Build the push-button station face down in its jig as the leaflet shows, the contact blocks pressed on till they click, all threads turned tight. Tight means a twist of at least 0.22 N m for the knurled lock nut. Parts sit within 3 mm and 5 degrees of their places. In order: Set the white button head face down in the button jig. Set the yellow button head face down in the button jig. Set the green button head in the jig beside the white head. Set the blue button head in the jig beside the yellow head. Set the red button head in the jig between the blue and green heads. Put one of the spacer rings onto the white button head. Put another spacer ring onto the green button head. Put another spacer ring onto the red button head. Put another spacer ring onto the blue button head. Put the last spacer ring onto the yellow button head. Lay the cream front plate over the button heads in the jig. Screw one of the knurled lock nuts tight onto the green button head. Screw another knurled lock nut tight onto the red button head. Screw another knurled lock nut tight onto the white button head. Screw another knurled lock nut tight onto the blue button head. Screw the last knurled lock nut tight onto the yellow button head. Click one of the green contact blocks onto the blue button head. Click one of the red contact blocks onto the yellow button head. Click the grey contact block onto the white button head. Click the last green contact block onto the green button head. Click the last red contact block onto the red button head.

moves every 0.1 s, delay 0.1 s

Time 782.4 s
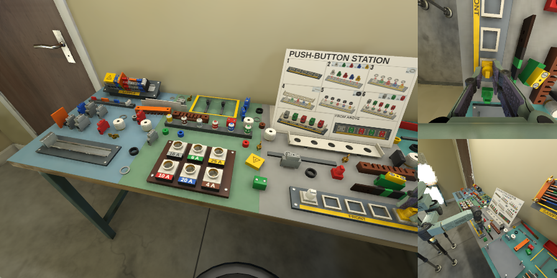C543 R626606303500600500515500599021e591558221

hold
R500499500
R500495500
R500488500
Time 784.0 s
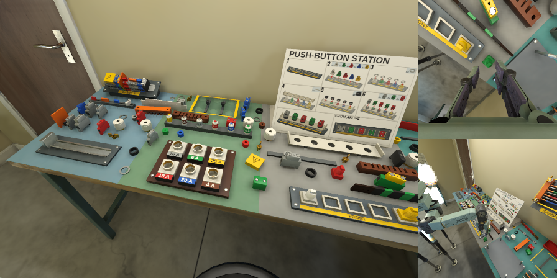C543 R645594300500600500591501542033e591548230

R501509499
hold
R500502500
hold
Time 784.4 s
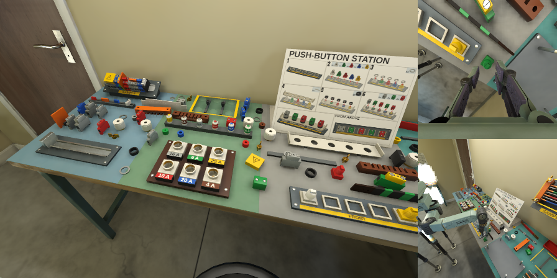C543 R646597300500600500592500539033e591551230

hold
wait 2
R500504500500505500497
R500509500500509500500
R500518499500509500500
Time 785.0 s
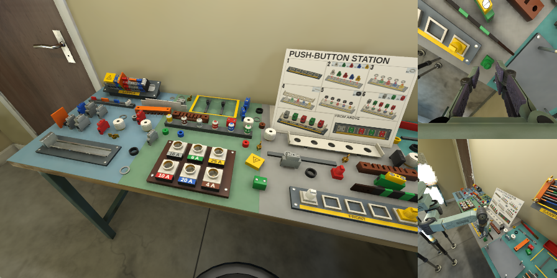C543 R646598300500600500592500539033e591551230

R500524499
R500522500500502500500
R499516501500500500484
R499509500500500500500
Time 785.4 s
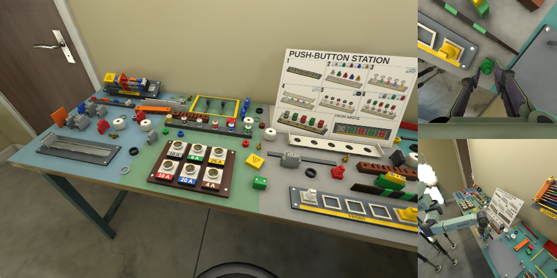C543 R646606300500600500596500529030e592554228

R500504500
hold
hold
R500494500500500500490
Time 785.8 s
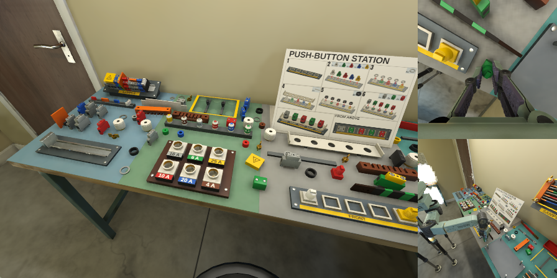C543 R646609300500600500596500529020e592555228

R500486500500500500490
R500472500500500499490
R499461500
R496456501500497500500
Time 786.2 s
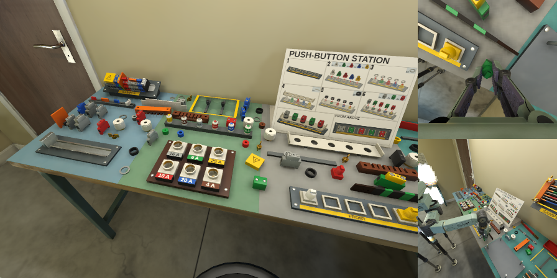C543 R646603300500600500596500529019e591553228

R489457502500492501500
R472466506500480500500
R456475509500468500500
R443486511500459500500
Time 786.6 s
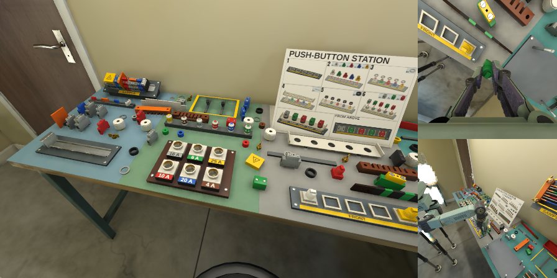C543 R641586301500600500591500541019e589545229

R438493512500456501500
R436499513500455501500
R436500513500454501500
R436503513500454501500
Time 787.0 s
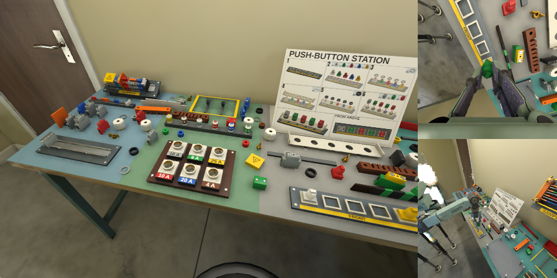C543 R617582306501600500552499585019e587544223

R436506513499454501500
R442515512499459501500
R451524510500465502500e508517509
R469534507500477502500e507519503
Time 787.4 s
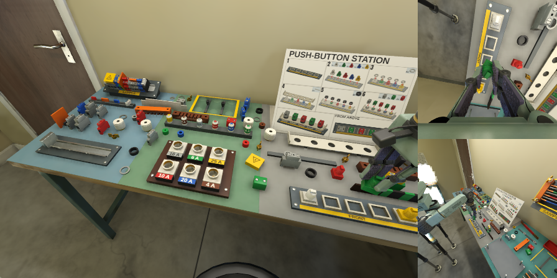C543 R595584311501600500499500600019e589548225

R485538504500489501500
R495533502500496501500
R499522500
R500511500
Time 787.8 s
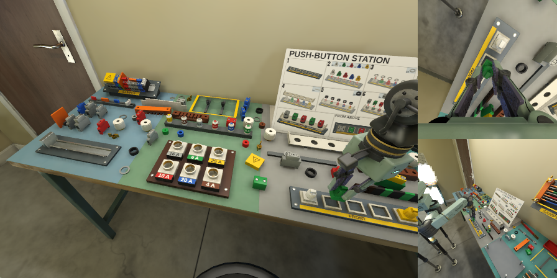C543 R583598313500600499471501596019e591555225

R500506500
hold
hold
hold
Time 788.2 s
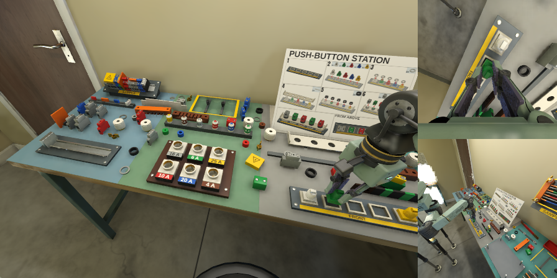C543 R583602313500600500471500596019e592557225

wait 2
R500505500500500500504
R500509499
R500512499
R500511499
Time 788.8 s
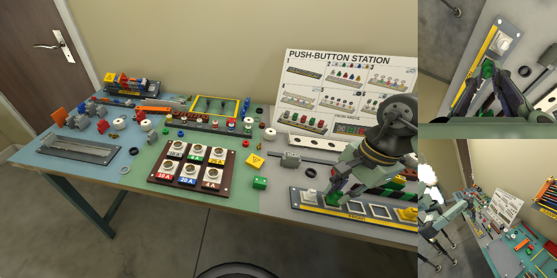C543 R583603313500600500471500596020e592558225

R500507500
hold
hold
R500501500500500500510
